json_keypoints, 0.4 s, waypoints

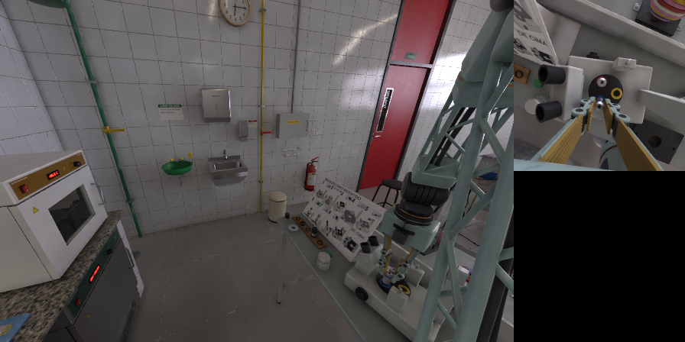R 332 -418 147, 0 -1 -100, -97 -26 0, 23. Base. Camera 68 180 713, 88 -30 -37, -32 -95 0
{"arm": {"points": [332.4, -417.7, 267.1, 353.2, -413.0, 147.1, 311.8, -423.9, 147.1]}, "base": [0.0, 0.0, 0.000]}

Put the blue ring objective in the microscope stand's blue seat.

{"arm": {"points": [332.7, -418.0, 261.1, 349.3, -414.3, 141.1, 316.2, -423.1, 141.1]}}
